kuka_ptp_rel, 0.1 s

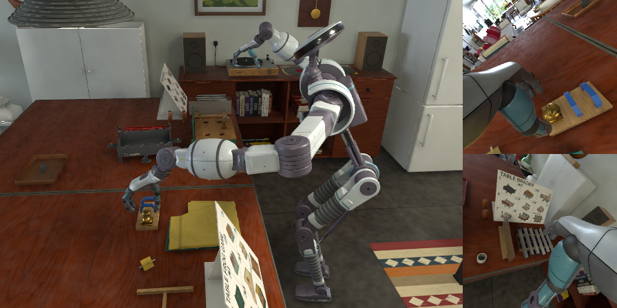R joints 14 76 50 120 69 -99 37, 528 -598 411, 0 1 -100, 91 -40 0, 119, tips 22 -30 142, 30 146 143, 6 147 144. L joints 129 79 -110 90 71 -47 36, 756 635 169, 1 -1 -100, -97 -26 -1, 71, tips 21 -12 153, 33 -104 155, 9 -104 155. Torso joints 416. Base. Camera 221 1829 1069, 14 -87 -47, -99 -17 1

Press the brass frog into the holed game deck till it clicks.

L: PTP_REL {A1 -0.74, A2 -0.10, A3 -0.14, A4 -0.05, A5 -0.44, A6 0.77, A7 0.51}
L: GRIP(65.9)
L: SET_thumb({thumb_x -0.1, thumb_y -5.3, thumb_z 0.0})
L: SET_index({index_x 0.0, index_y 3.2, index_z 0.0})
L: SET_middle({middle_x 0.0, middle_y 4.2, middle_z 0.0})
